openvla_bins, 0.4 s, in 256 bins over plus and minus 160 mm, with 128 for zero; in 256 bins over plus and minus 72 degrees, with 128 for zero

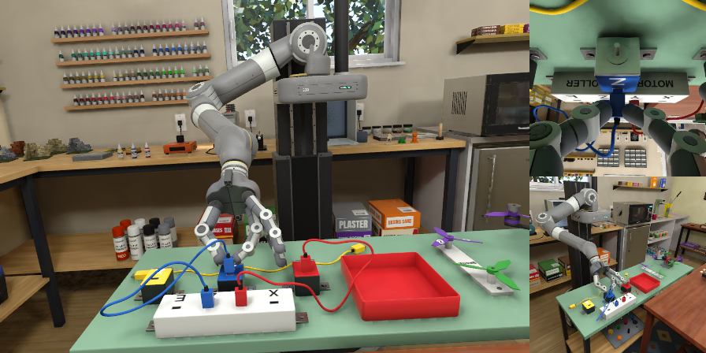R -65 143 604, 1 79 -62, 100 -7 -7, 10, tips 0 -18 175, 30 94 176, 0 15 177, -30 95 176. Base. Camera 354, -6 -97 -23

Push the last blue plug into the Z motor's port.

128 133 128 128 128 128 0 128 128 128 128 128 128 128 128 128 128 128 128 128 128 128
